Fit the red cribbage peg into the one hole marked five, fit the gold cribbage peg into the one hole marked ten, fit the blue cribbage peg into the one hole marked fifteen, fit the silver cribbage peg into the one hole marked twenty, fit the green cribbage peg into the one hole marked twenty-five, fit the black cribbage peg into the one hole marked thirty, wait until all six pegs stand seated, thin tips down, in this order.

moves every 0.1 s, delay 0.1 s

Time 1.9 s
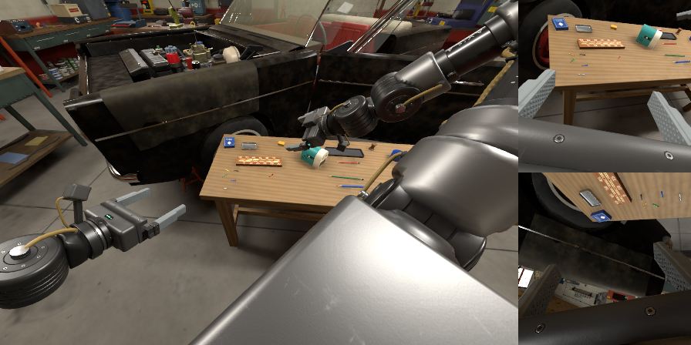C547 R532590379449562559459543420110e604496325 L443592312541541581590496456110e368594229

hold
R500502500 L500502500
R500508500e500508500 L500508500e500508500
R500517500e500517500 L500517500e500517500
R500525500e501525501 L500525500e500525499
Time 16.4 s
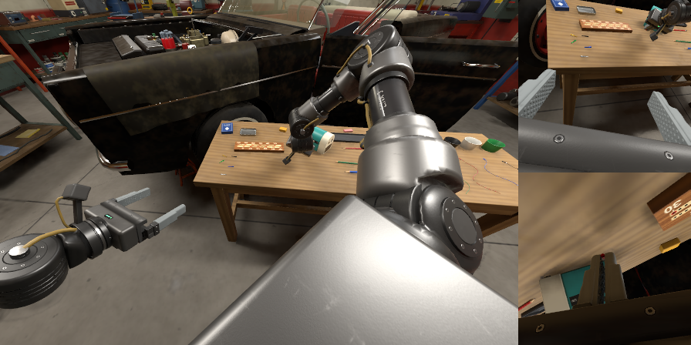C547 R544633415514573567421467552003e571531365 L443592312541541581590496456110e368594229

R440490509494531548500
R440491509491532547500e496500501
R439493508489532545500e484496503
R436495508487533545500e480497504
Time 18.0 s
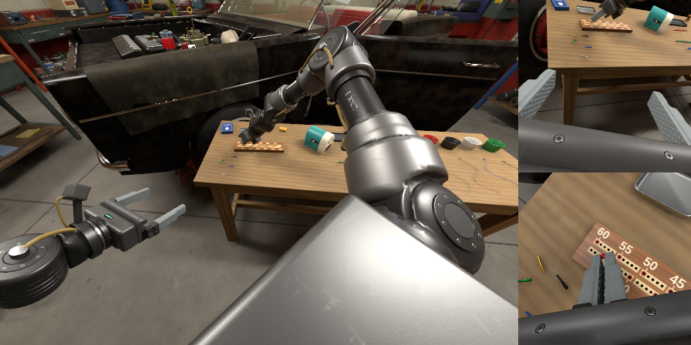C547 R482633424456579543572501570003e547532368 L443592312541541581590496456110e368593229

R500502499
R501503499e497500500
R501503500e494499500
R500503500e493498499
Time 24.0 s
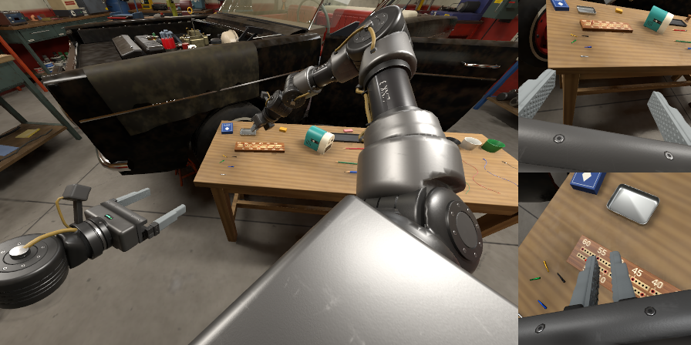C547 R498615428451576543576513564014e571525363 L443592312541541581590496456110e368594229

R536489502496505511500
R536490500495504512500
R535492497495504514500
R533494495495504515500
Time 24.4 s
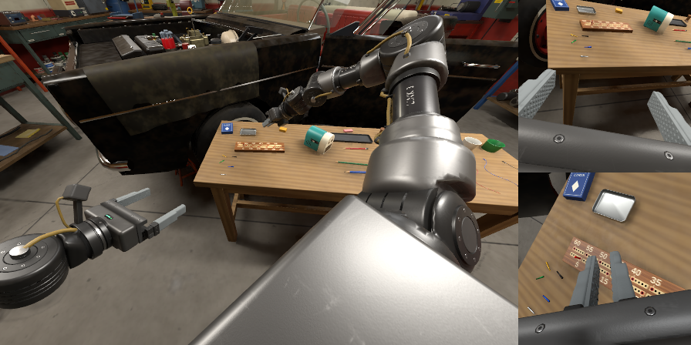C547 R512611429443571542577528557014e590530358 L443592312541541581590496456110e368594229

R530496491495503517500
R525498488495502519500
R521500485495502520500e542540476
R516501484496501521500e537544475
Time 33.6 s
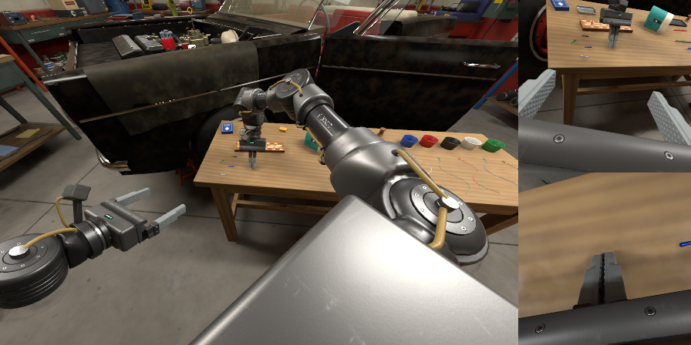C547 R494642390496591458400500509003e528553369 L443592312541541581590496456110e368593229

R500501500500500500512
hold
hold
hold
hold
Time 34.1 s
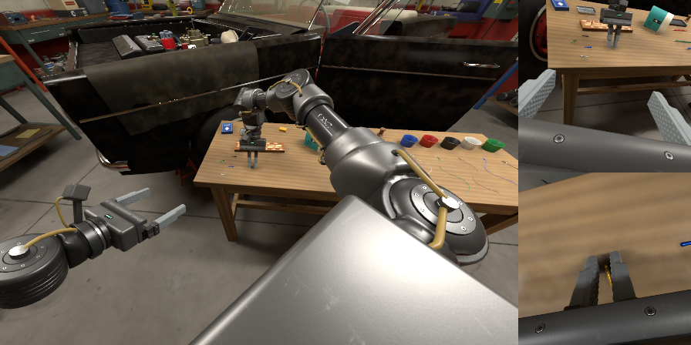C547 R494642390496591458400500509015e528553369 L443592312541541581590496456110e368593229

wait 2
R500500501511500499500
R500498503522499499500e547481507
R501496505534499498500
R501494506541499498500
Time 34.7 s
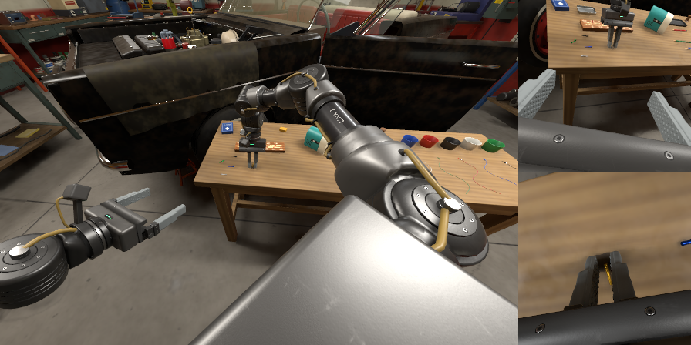C547 R494642391499599488400500508015e540548370 L443592312541541581590496456110e368594229

R500495505546499498500
R499496505548499498500
R500498505547499497500
R500499504547499496500e444507495
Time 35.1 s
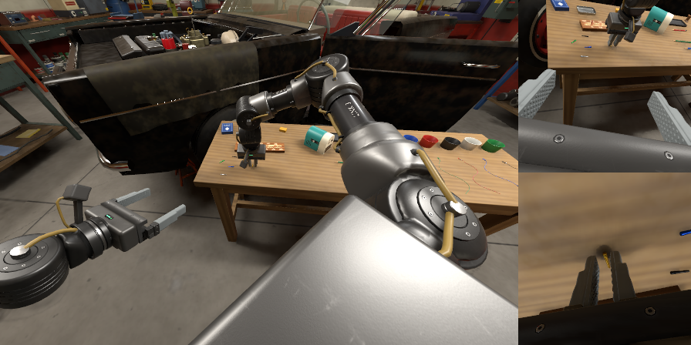C547 R494641393502591541400499507015e543545371 L443592312541541581590496456110e368594229

R500501503544499496500e414508486
R498502502539498497500e397512474
R497501504528498498500e412512471
R498502503e448511480
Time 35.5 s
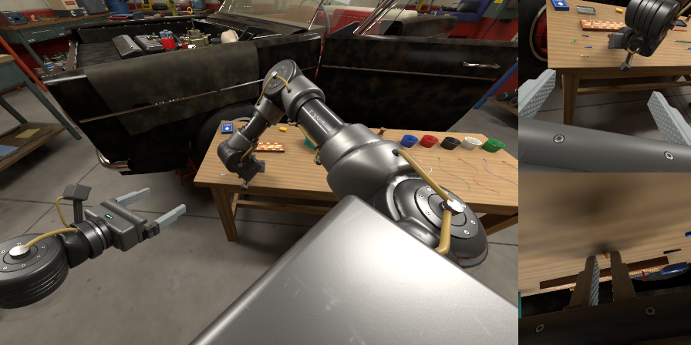C547 R494641393503560580400499504015e511548363 L443592313541541581590496456110e368593229

hold
R502502502501501499500
hold
hold
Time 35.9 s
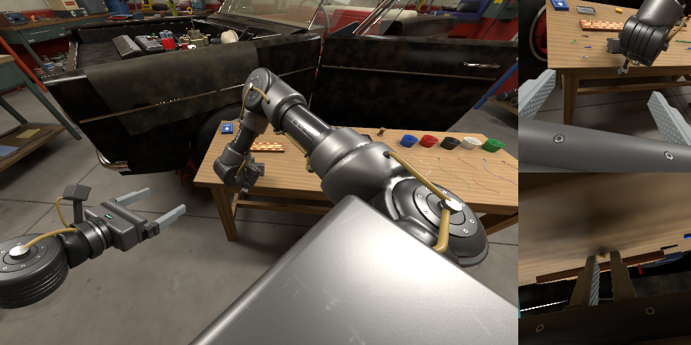C547 R493641394504557582400500505015e506550361 L443592312541541581590496456110e368594229

R501502501500500499485
hold
hold
hold
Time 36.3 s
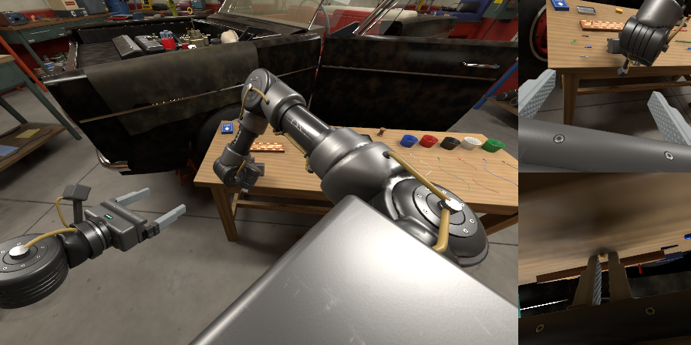C547 R494641394504556583400500505004e506550361 L443592312541541581590496456110e368594229

R500501501
hold
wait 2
R501491502499503506500
R502481506497507513500
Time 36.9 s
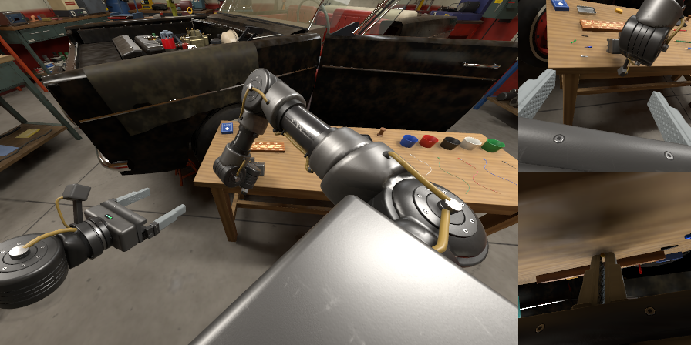C547 R494639394503557582400496507003e507549361 L443592312541541581590496456110e368594229

R503476514493515527500
R503480520489521538500
R501484524485527546500e603494523
R500488525483529547500e610516516
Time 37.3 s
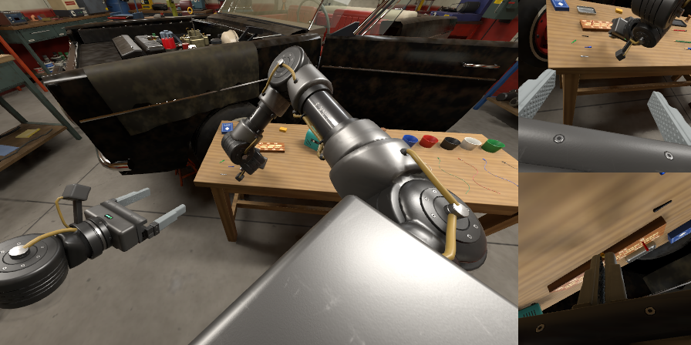C547 R494632401495569572420453539003e532540369 L443592312541541581590496456110e368594229

R501490526481531546500e596525508
R501491526480533544500
R499492524478534542500
R498495523476535541500
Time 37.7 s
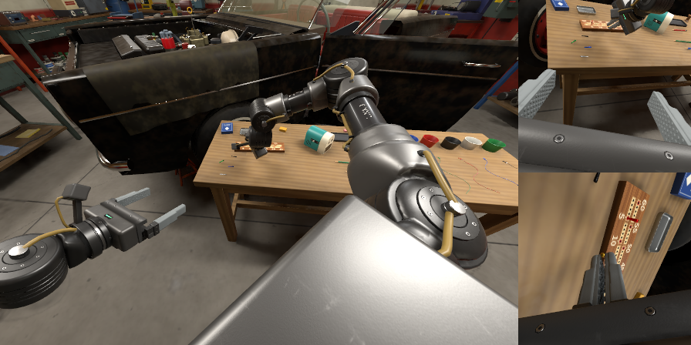C547 R494629410483579560471438573003e562547370 L443592312541541581590496456110e368593229

R497497523474537539500
R497499522473537536500
R496500521472537533500e511510498
R496504519473534529500e504510500
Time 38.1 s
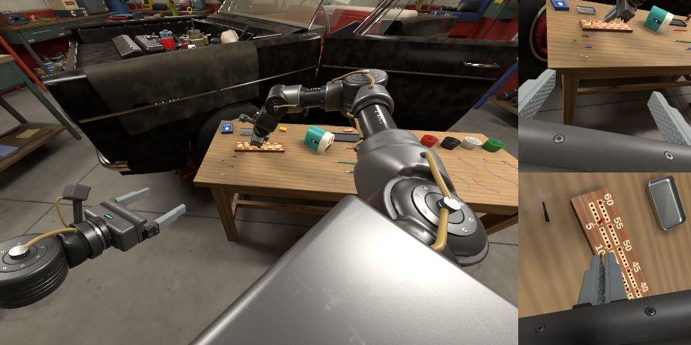C547 R493629418468585543537470588003e571552368 L443592312541541581590496456110e368593229

R496510514479525521500
R498516509486516513500
R499513504493508506500
hold
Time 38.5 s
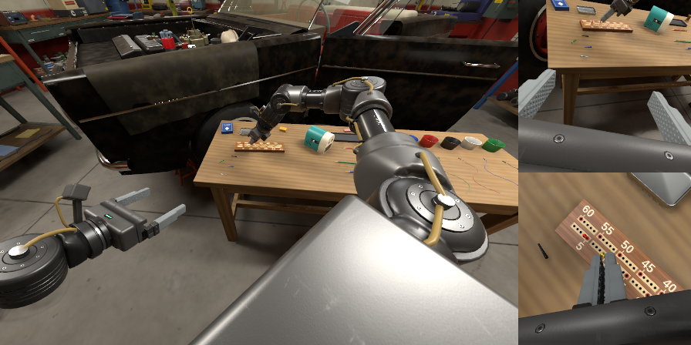C547 R492633422460585533562499578003e571556368 L443592312541541581590496456110e368593229

hold
hold
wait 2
R501501501
R501502501
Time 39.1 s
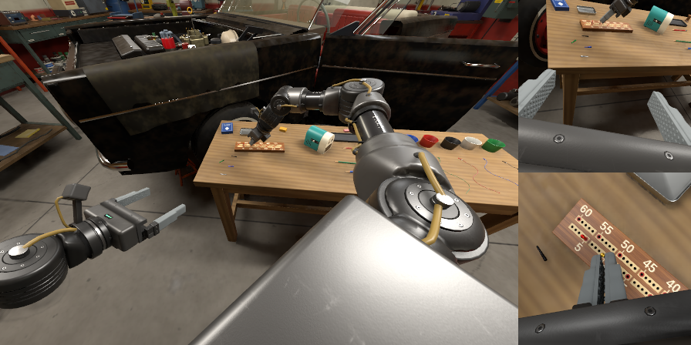C547 R492633423460585533562499578003e571556368 L443592312541541581590496456110e368593229

R501503500
R500503500
R500503500
R500503500
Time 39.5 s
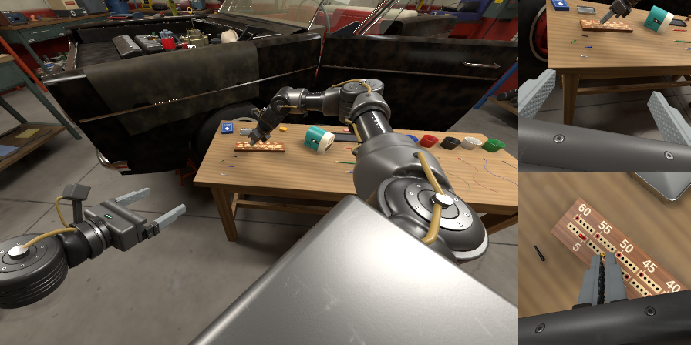C547 R492635423460585533562499578003e570557368 L443592312541541581590496456110e368593229

R500503499
R500504500
R500505500
R500504500
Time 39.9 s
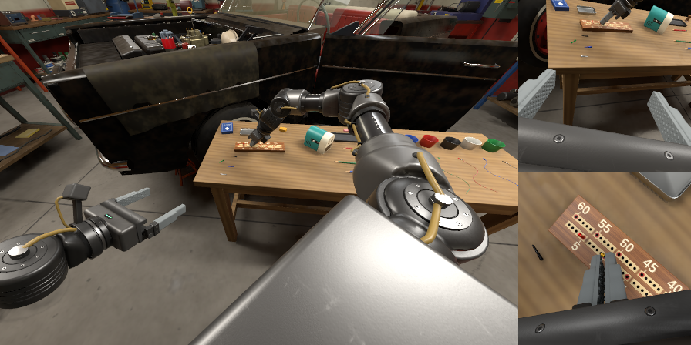C547 R492636423460585533562499578003e570558369 L443592312541541581590496456110e368593229

R500503500
R500503500
R500503500
R500504500
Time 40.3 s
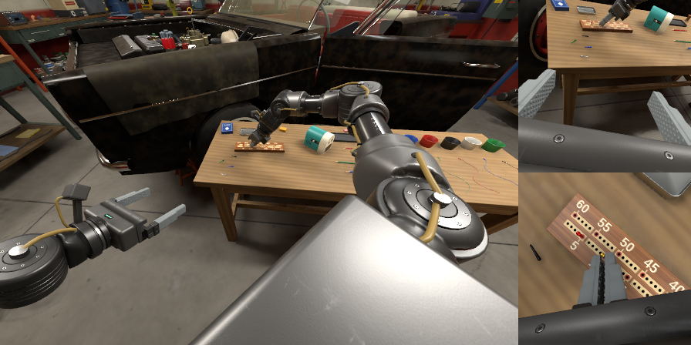C547 R492637423460585534562499578003e570558369 L443592312541541581590496456110e368593229

hold
hold
R500500500500500500500
hold
hold
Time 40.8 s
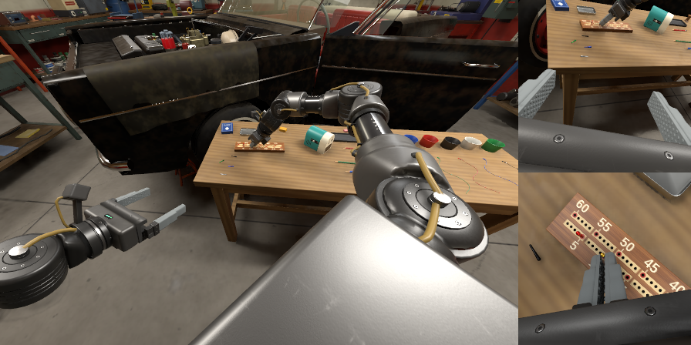C547 R492637423459585534562499578003e571558368 L443592312541541581590496456110e368593229

hold
R500500500500500500514
R500500500500500500511
hold
hold
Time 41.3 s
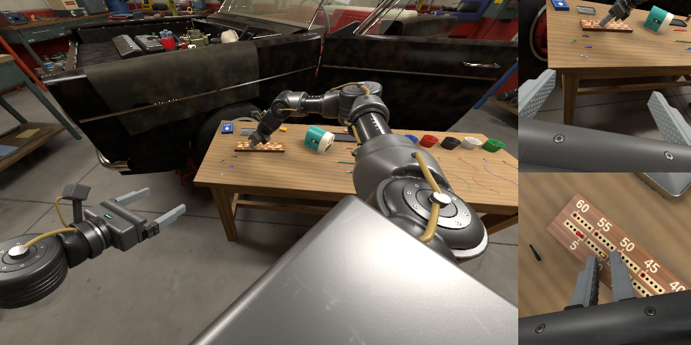C547 R492637423460585534562499578014e571558368 L443592312541541581590496456110e368593229

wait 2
R501491498502494498500
R501484495505486496500
R500480491511472494500
R499485488516460492500
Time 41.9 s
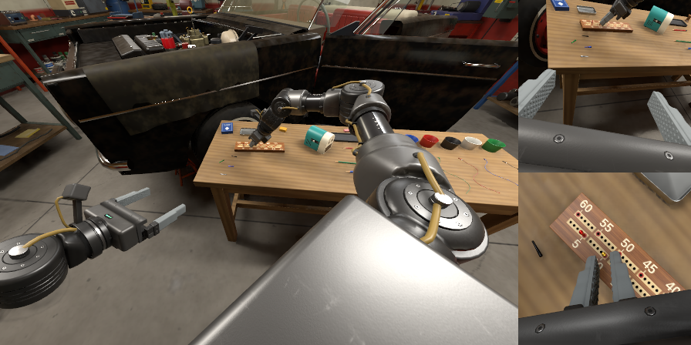C547 R493633422458585533553493585014e573556368 L443592312541541581590496456110e368593229

R498490487521452491500
R496494486524449491500e511493496
R495496486526449492500e512493497
R493496485528449493500e510493497
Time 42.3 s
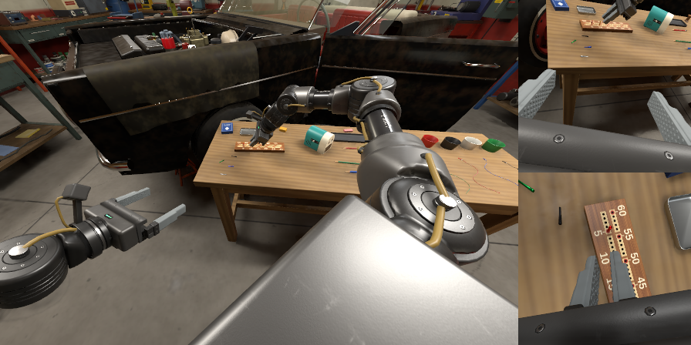C547 R492630417449582527492465593014e577553366 L443592312541541581590496456110e368593229

R493497485529450494500
R492498485531451494500
R491499485532452495500
R491499484533453496500
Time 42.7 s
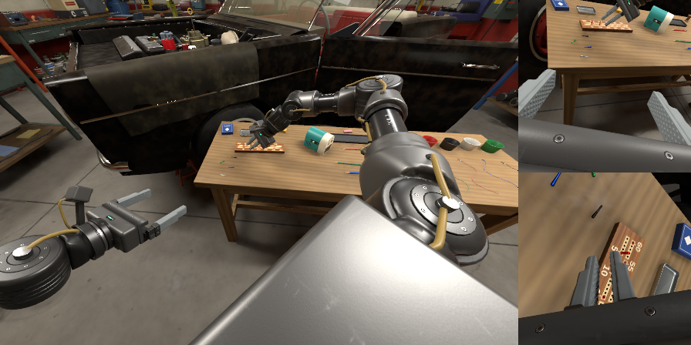C547 R489630411440577522438438549014e580554365 L443593312541541581590496456110e368595228

R491499482534453497500
R491500482535454498500
R490501481537455499500e504499498
R490502480538456500500
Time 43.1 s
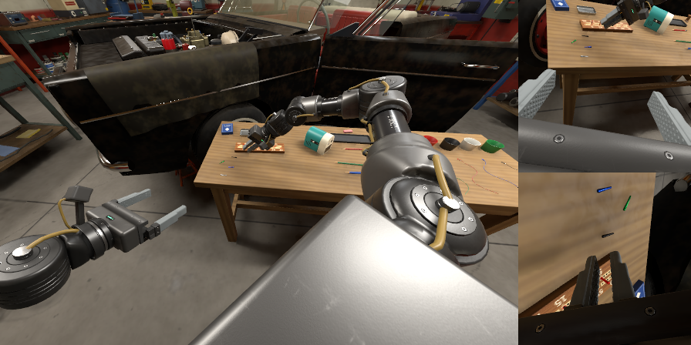C547 R485630404431570515430438466014e583554365 L443593312541541581590496456110e368594229

R490502479540457500500e505506498 Le499501502
R490503479540459501500e505510499
R491506479540461502500
R491509480537465503500
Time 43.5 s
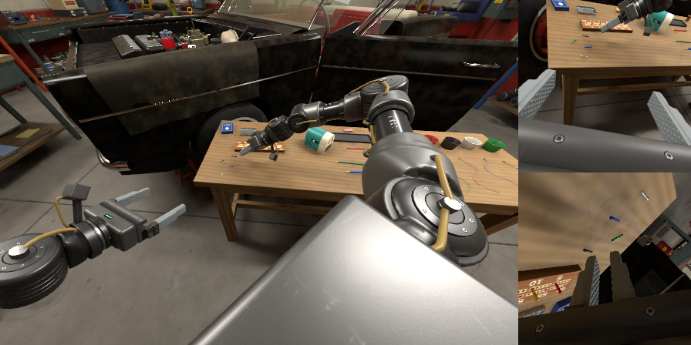C547 R481630397424564510460466415014e584555364 L443592312541541581590496456110e368594229

R490513484529473503500
R490514490519483502500e494514502
R493510495510492501500e496512501
R497505498
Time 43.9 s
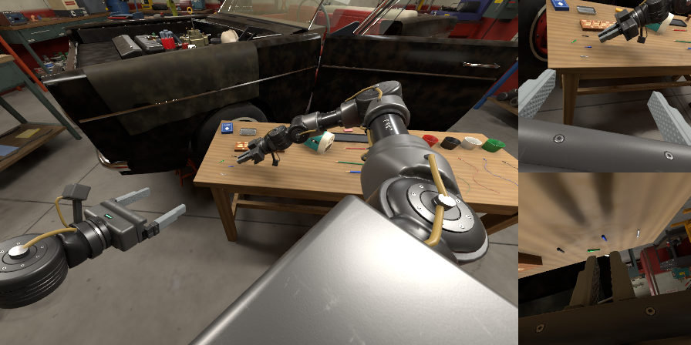C547 R478634391419559507491499400014e583559365 L443592312541541581590496456110e368593229

hold
R501500500500500500500
R500500500
R496503501500499500500
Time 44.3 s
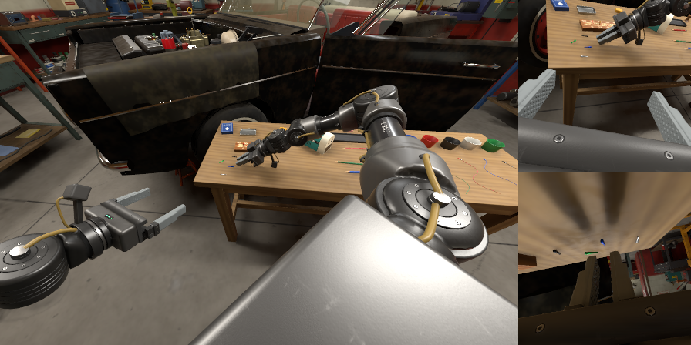C547 R477635391419559507492500400014e583560365 L443592312541541581590496456110e368594229

R488508501
R482513501500499500500
R481514502
R486512501
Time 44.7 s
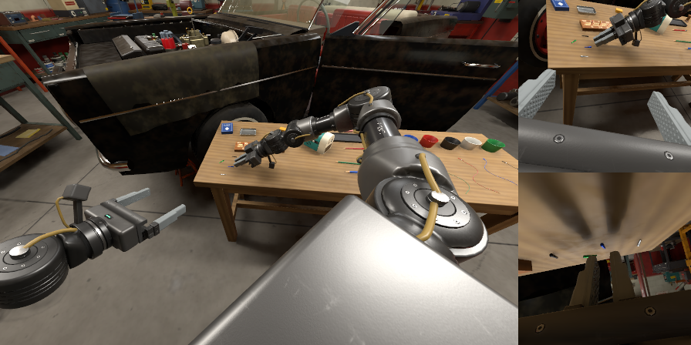C547 R473639391419559506493500400014e576563367 L443592312541541581590496456110e368594229

R492508500
R498504500500500500500
hold
hold
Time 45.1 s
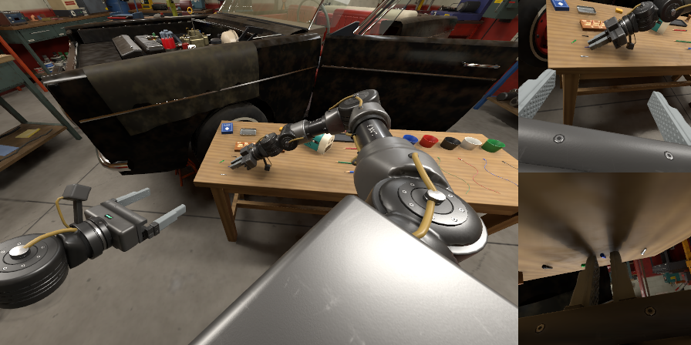C547 R470641392419559506493500400015e574564367 L443592312541541581590496456110e368594229

hold
R500501500500500500485
hold
hold
hold
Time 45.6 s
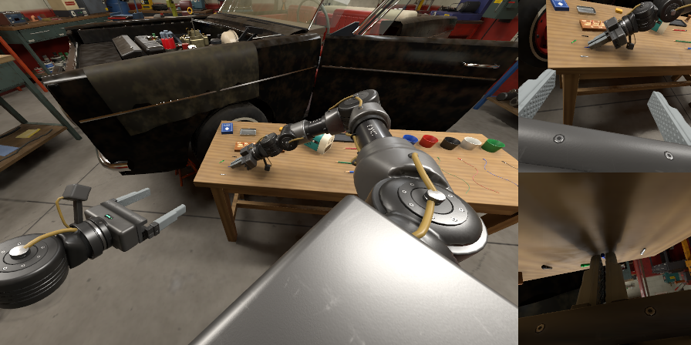C547 R470641392419558506493500400004e574564367 L443592312541541581590496456110e368594229

hold
hold
R502491504494505499500
R505482508486512498500
R510477515473524498500
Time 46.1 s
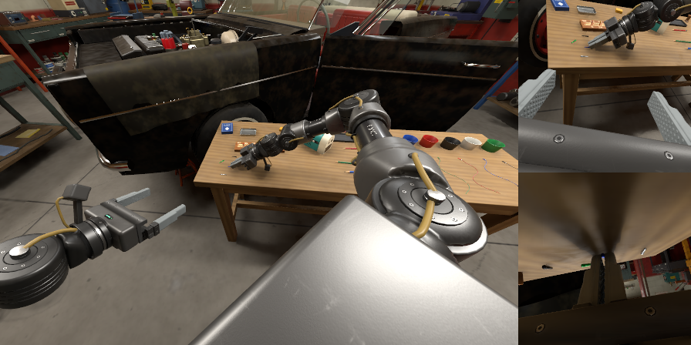C547 R470640392420559506489496401003e575563367 L443592312541541581590496456110e368594229

R515481519464533498500
R519486523458540498500
R519489523457543498500e507491498
R520491523457545499500e505492499
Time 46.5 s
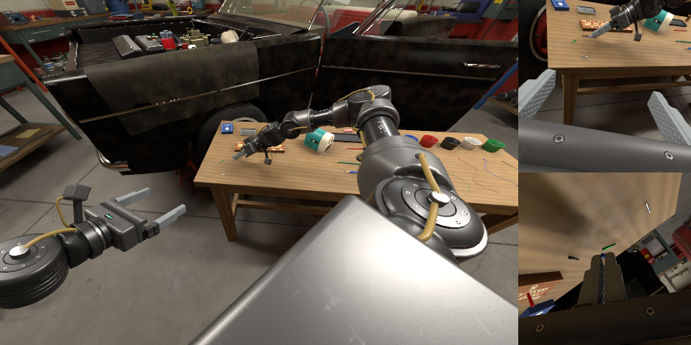C547 R477632401426566511444449434003e579559366 L443592312541541581590496456110e368594229

R520492522458546500500e503493500
R521493521460547501500
R522495520461549502500
R522497518462550503500
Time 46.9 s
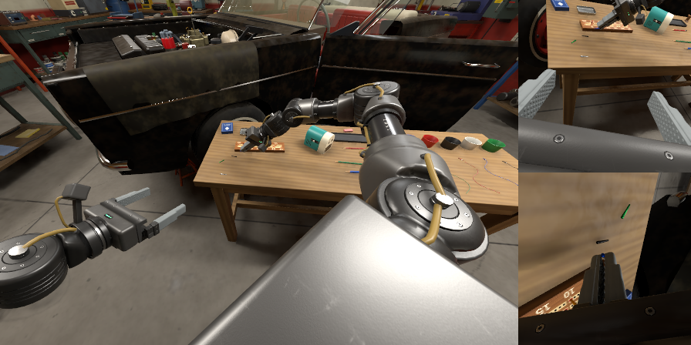C547 R484630408433572516427432500003e581558365 L443592312541541581590496456110e368594229

R522497518463550504500
R520496516465551505500
R520497516467552506500e501497501
R519498515468553507500
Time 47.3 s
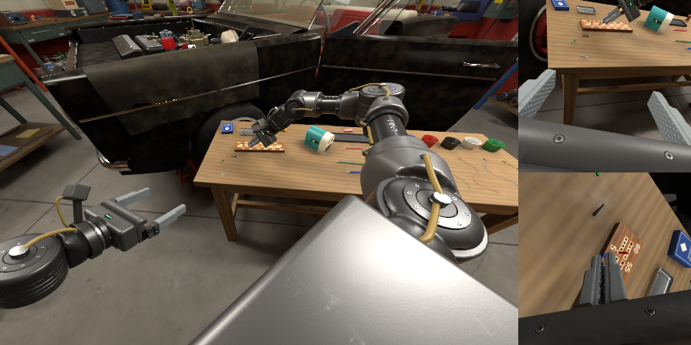C547 R492628415442578523457447573003e582558365 L443592312541541581590496456110e368594229

R519499515470553508500
R517501514472552508500
R515504513474550509500
R511510510481539507500
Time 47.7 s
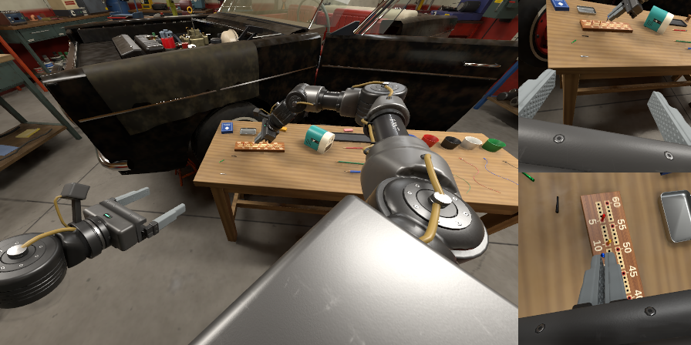C547 R499628420451582528523481595003e582558365 L443591312541541581590496456110e368593229

R507515506488526505500
R503512503494513502500
R501505501
hold
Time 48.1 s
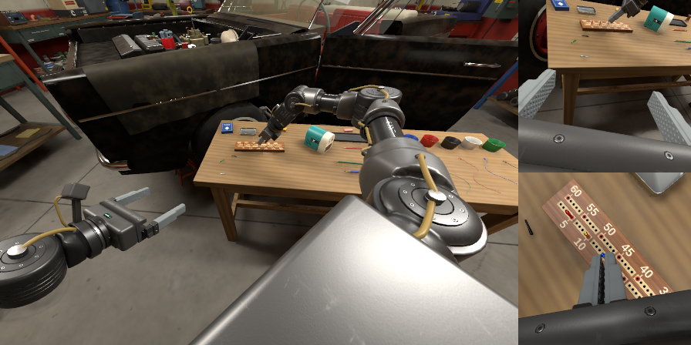C547 R502632423456584530553497585003e581560365 L443592312541541581590496456110e368593229

hold
R500500500
hold
R499502500
R499503500
